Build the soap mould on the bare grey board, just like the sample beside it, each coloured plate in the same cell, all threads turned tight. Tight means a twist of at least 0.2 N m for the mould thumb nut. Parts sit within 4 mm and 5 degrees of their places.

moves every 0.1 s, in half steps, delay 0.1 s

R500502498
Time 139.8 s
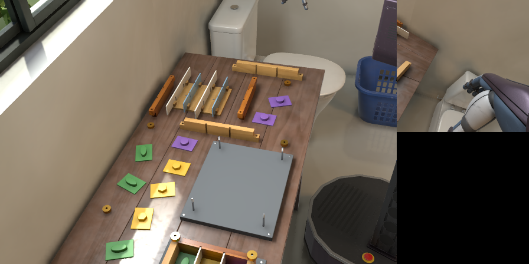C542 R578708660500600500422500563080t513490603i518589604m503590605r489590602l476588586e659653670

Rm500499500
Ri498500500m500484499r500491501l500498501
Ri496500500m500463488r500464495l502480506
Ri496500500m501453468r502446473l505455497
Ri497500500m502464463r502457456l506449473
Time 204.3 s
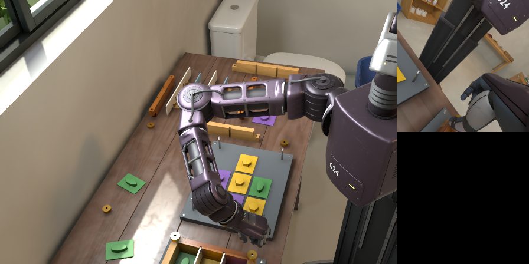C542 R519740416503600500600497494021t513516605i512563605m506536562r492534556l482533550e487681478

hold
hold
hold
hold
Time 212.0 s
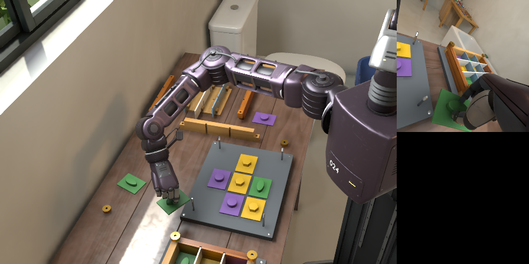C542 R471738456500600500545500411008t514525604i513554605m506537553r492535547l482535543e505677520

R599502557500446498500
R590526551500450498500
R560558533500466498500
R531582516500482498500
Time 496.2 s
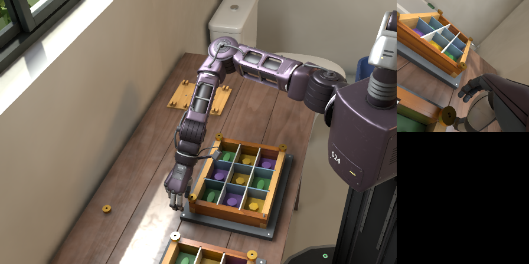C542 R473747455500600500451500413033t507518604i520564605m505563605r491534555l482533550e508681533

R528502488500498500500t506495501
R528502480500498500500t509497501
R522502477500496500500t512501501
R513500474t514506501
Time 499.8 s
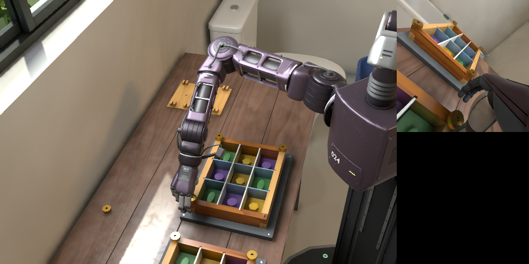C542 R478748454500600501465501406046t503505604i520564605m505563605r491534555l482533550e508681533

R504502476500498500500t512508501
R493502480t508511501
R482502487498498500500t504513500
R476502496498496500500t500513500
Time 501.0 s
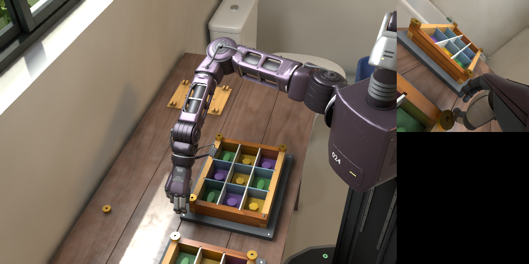C542 R475747453500600500470500405021t510530602i520564605m505563605r491534555l482533550e507681532

R531506501t495477502
R532506497502498499500t500473503
R529504493502496499500t503470503
R523504489t510468503
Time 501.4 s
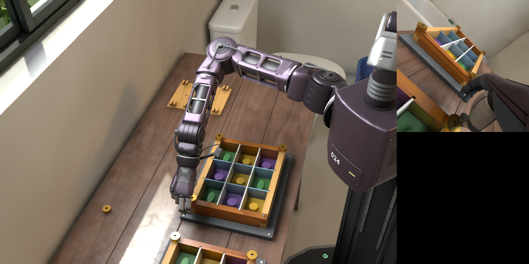C542 R478747452500600500472500404023t499528600i520564605m505563605r491534555l482533550e507681532

Rt514468503
R518506502t519469502
Rt523470502
Rt527470501
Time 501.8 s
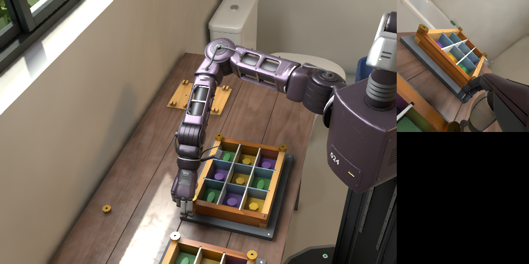C542 R478747450499600500474500403031t495520601i520564605m505563605r491534555l482533550e506681531

Rt531470501
R515506508t532470500
R512508503501502496500
R506508499t531470499
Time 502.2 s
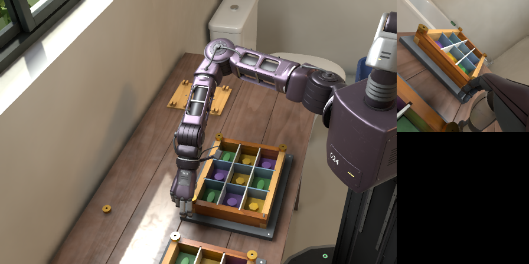C542 R477747449499600500475499403033t498518603i520564605m505563605r491534555l482533550e506680531

R500508502t531473498
R494508509502502499500t529477498
R492510515t527481497
R495510521500502498500t523483497e503496503
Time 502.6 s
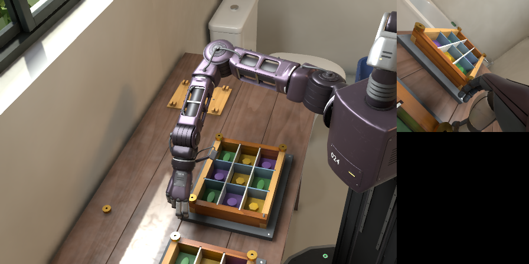C542 R474747449499600500477500403038t508513605i520564605m505563605r491534555l482533550e505681529

R500510525501502496500t516485497
R508508527t511485498
R517508525500500498500t508484498
R526506521t506482499
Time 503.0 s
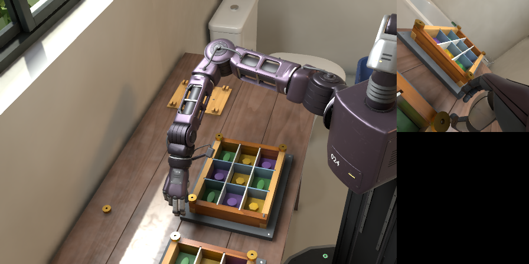C542 R473747452500600500477500403031t515520603i520564605m505563605r491534555l482533550e505680530

R534506514502498499500t508481500
R535506517t505480501
R531506524t510480501
R527504531t511478501
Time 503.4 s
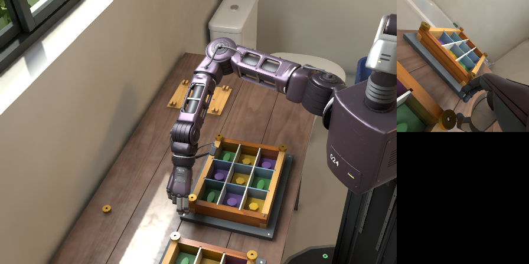C542 R476747453499600500479499402024t505527600i520564605m505563605r491534555l482533550e508681533

R524504535t512476502
R523508530t511476503
R511506513t504492501
Rt499506502
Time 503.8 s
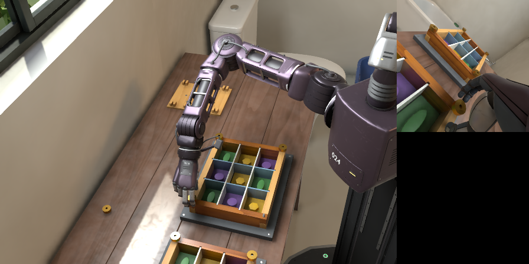C542 R479747459500600500478500402046t515505602i520564605m505563605r491534555l482533550e510682537

Rt499510502
hold
R502498500t499501501m500501500
R498476500500502500500t499501500i500501500m500502500
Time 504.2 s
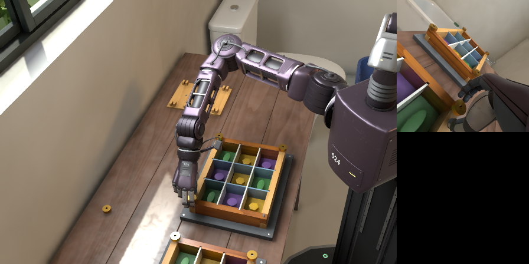C542 R479748459500600500478500402038t513513604i520564605m505563605r491534555l482533550e510682537

R490456500500506500500
R463460501500524500500
R433480504500542500500
R414502506500554500500
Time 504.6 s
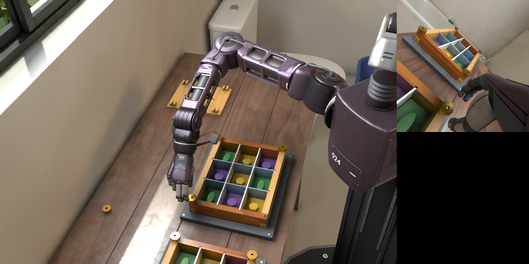C542 R474741459500600500468500405038t513514604i520565605m505565605r491534555l482533550e511680537

R410514507500556500500
R410520507500558502500e476492465
R410522507500558502500e475488461
R410522505501558502500e472492454
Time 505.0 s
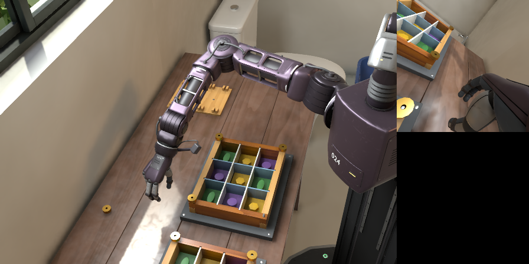C542 R456743461501600500435500424038t513514604i520565605m505565605r491534555l482533550e507679532

R410522507502558500500
R410520507502558500500
R410520507500558502500
R410522505500558502500
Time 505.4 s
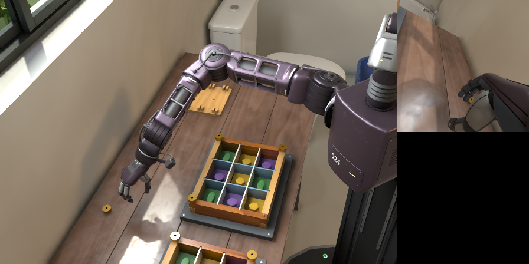C542 R438747463501600500411501455038t513514604i520565605m505565605r491534555l482533550e501679522

R410524507501558502500
R410526507502556500500
R416534506502554500500
R442542502500538502500
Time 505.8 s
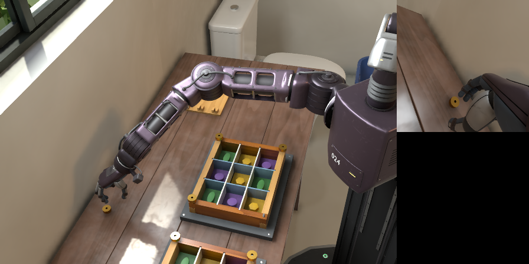C542 R420751465501600500400501492038t513514604i520565605m505565605r491534555l482533550e495684506

R471546501500522502500
R491532502501508502500
hold
hold
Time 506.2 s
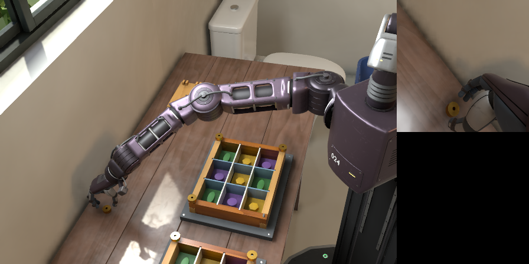C542 R413758465501600500400501507038t513514604i520565605m505565605r491534555l482533550e493692494

hold
R501514496
R501524494
R501526496
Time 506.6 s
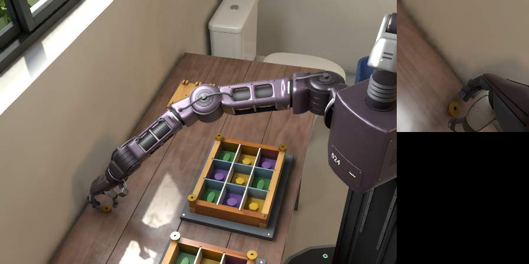C542 R413761465501600500400501506038t513514604i520565605m505565605r491534555l482533550e493694492

R502520499
hold
hold
hold
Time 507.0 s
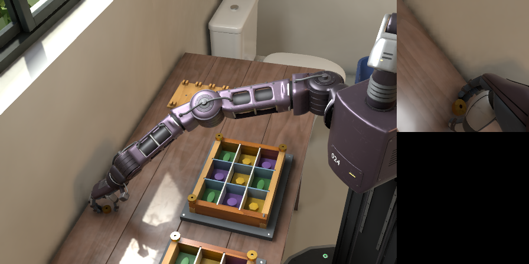C542 R413763465500600500400500506038t513514604i520565605m505565605r491534555l482533550e493696491

Rt500505500i500495500m500495500
hold
Rt500505500i500495500m500495500
Rt500504500i500495500m500495500
Rt500504500i500495500m500495500
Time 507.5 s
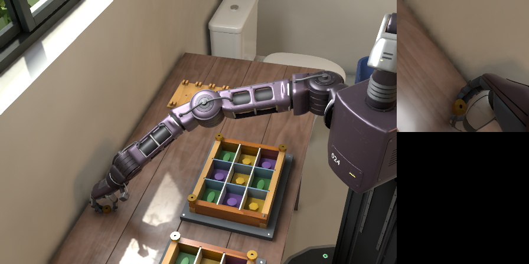C542 R413763465500600500400500506028t513519604i520559605m505560605r491534555l482533550e493696491

Rt500504500i500495500m500495500
Rt500504500i500495500m500494500
Rt500499500i500495500m500494500
Rt500503499i500498499m500498499
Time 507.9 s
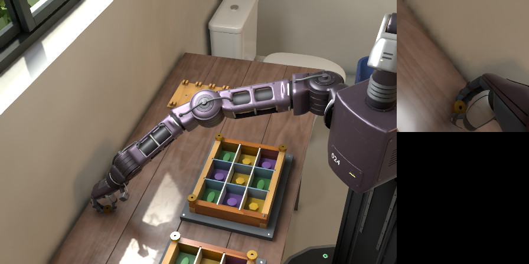C542 R413763465500600500400500506020t513521605i520554606m505555606r491534555l482533550e493696491

Rt501511497i499497498m500497497r500500498l500500499
Rt501520495i499495498m500495497l501500498
Rt501519494i499493498m500493497r500500497
Rt501517495i499492498m500491497l501501498
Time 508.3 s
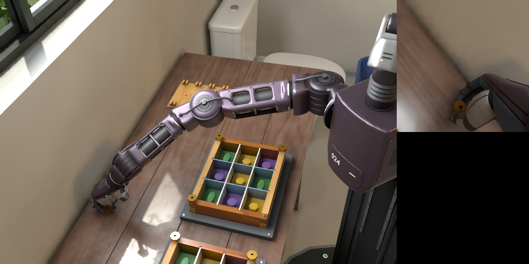C542 R413763465500600500400500506018t513523604i520554605m505555605r491534554l482533549e493696491

Ri499491497m500490496r500500498l501500498
Rr500500498l500500498
Rr500500498l500500498
hold
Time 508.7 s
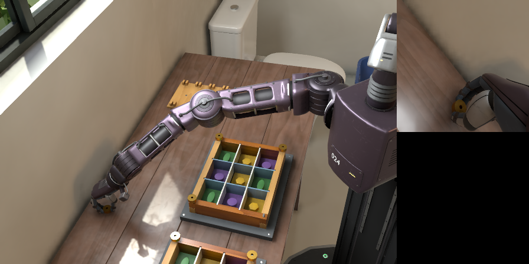C542 R413763465500600500400500506017t513524604i521553605m506555605r491534551l482533546e493696491

Ri498492498r500500498l500501498
R502488499
R502468499e499464514
R511438497500492502500r500501498l500501499
R526414494500478502500
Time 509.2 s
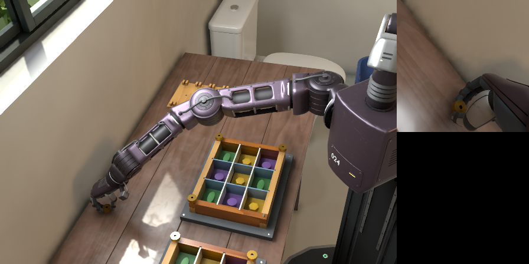C542 R413761464500600500400500506017t513524604i520553605m506555605r492534549l482534544e493694492

R545408493500462500500
R560424490500448500500
R569448488500440500500
R571468487500438500500e524476572
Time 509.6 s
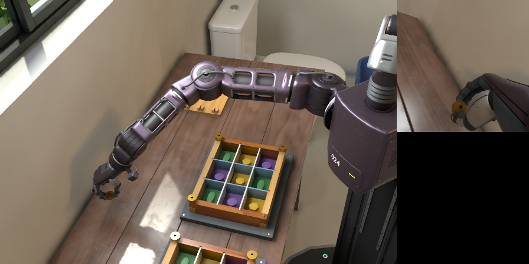C542 R421745463500600500401500484017t513524604i520553605m506555605r492535548l482535543e495681506

R571480487500436498500e524482562
R572490485500436498500
R571498487500438500500
R571500487500438500500
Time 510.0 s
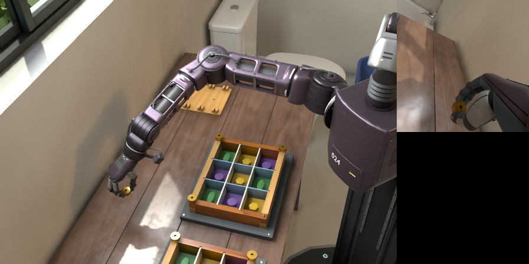C542 R434740461500600500417500444017t513524604i520553605m506555605r492535548l482535543e499678519

R571500487500438500500
R570500484500436500500
R570500484498436500500
R571502487499436498500
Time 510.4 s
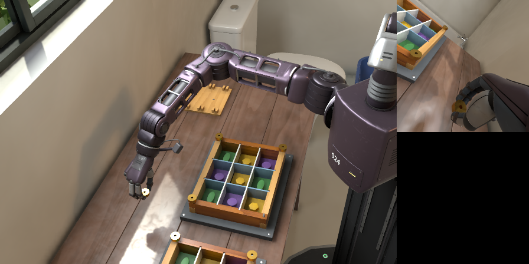C542 R449739457499600500452500412017t513524604i520553605m506555605r492535548l482535543e503682527

R569500486500438498500
R569500486500438500500e501502502
R572500485500436500500
R571500487500438500500
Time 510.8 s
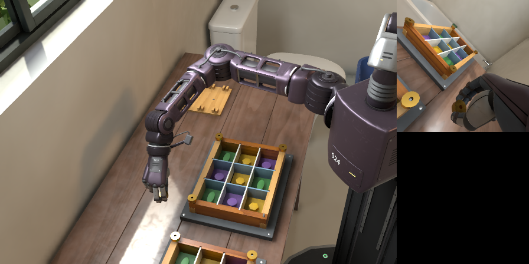C542 R461739455500600500487500401017t513524604i520553605m506555605r492535548l482535543e504683528

R569500486500438500500
R569502486500438500500
R570500484500438498500
R572500485500438498500
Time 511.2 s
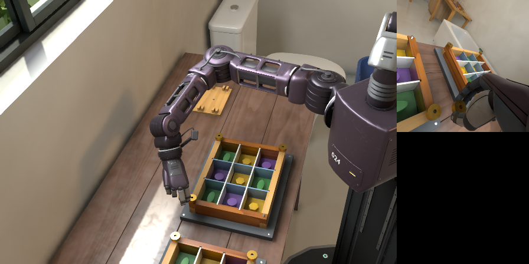C542 R475739453499600500530500405017t513524604i520553605m506555605r492535548l482535543e503685527

R569500486500438500500e486494480
R569500486500438500500e487492476
R569500486500438500500e486494474
R571500487500438500500e485496469
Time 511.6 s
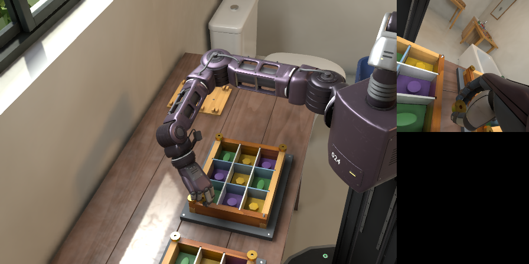C542 R488739450499600500567500426017t513524604i520553605m506555605r492535548l482535543e501685523

R571500487500438500500
R569500486500440500500
R570500484500440500500
R570500484502438500500
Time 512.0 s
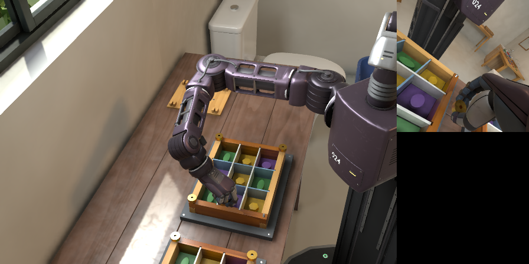C542 R502738447499600499592500460017t513524604i520553605m506555605r492535548l482535543e498685516

R571500487502438499500
R571500487500438498500
R569502486500442500500
R565506487500444500500
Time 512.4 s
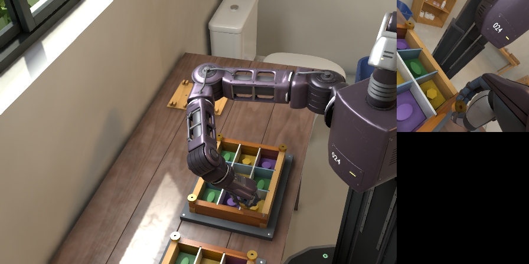C542 R516738444500600500600500502017t513524604i520553605m506555605r492535548l482535543e495685506

R554514489500454500500e500392416
R539524493500466500500
R519524497500482502500
R511522499
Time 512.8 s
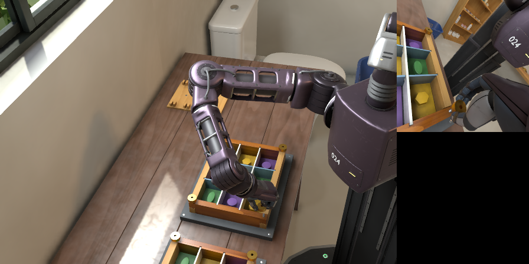C542 R526741442499600500594501534017t513524604i520553605m506555605r492535548l482535543e494672490

R502516499
R502512499500500500500
hold
R502504499
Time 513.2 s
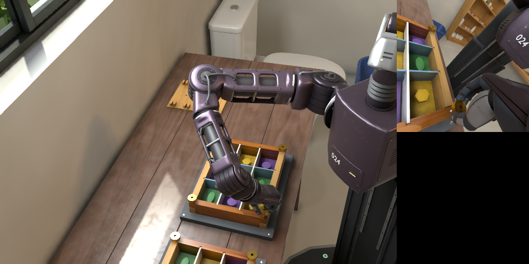C542 R527744442500600499593500538017t513524604i520553605m506555605r492535548l482535543e493674488

hold
hold
hold
R500506500
R500512502
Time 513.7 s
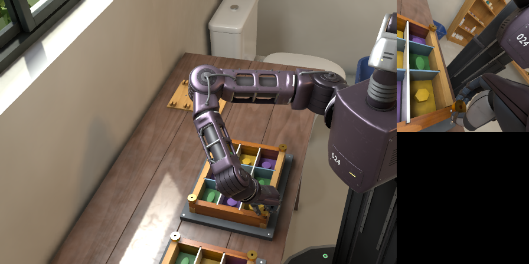C542 R527744442500600499593500538017t513524604i520553605m506555605r492535548l482535543e493675488

R500518502
R500516500500504500500
R500510498502526500500e502494519
R502504499502550500500e503492538
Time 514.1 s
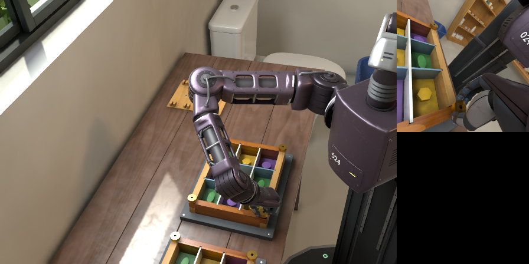C542 R527747443500600499593500537017t513524604i520553605m506555605r492535548l482535543e493676489

R500502498502568500500
R500502498500576500500
R500502498500576500500e511488564
R500502498500578500500
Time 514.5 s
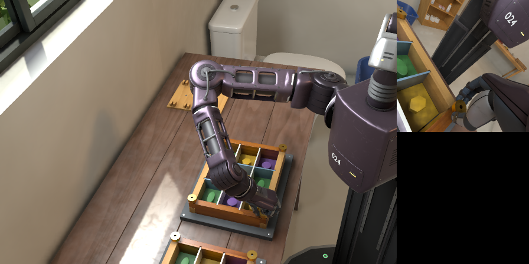C542 R527747443500600500600500490017t513524604i520553605m506555605r492535548l482535543e494676501

R500502498500576500500
R500502498500578500500e519508575
R499502498500572500500e519514564
R499502498500566500500e519516558
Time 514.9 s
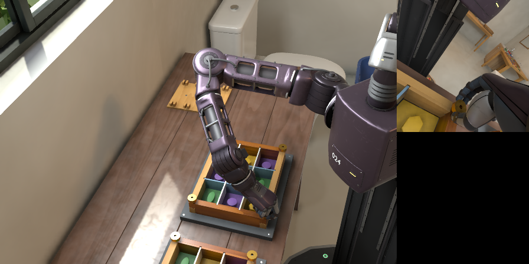C542 R527747442500600501585500447017t513524604i520553605m506555605r492535548l482535543e497675510

R499502498500556500500e517512547
R499502498500546500500e515512541
R499502498500528500500
hold
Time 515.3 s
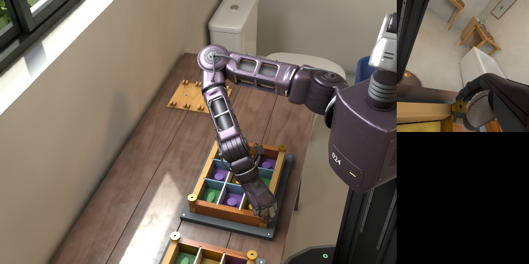C542 R527747442501600500555500417017t514524604i520554605m506555605r492535548l482535543e500680520

R500502498500502502500
hold
hold
hold
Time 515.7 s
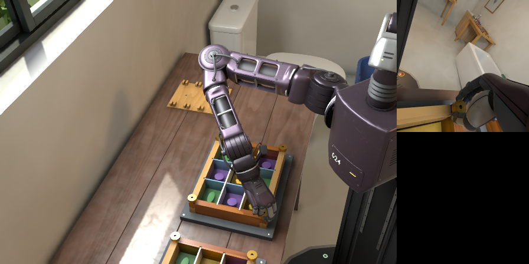C542 R527747442501600500553499415017t514524604i520553605m506555605r492535548l482535543e500680521

R504500491t500508498i499496499m499495498
R510498484t500501500i500500501m500499500
R515498479t500499500i500503500m500503500
R518500478t500499499i500506500m501506500
